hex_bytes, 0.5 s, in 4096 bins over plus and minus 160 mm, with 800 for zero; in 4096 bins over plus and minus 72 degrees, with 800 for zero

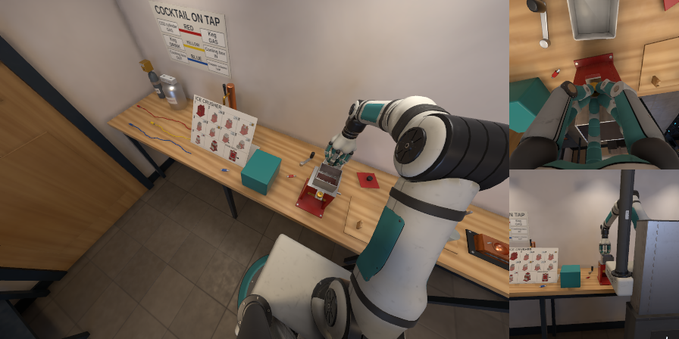R 366 635 469, -7 99 -14, -6 -14 -99, 11, tips 0 -14 147, 17 -5 149, 8 11 146, -8 11 146, -14 -4 147. Base. Camera 839, 0 83 55, 100 0 0

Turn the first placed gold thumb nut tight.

8028047F8800800800ED38008008007FE8057F3800800800800800800800800800800800800
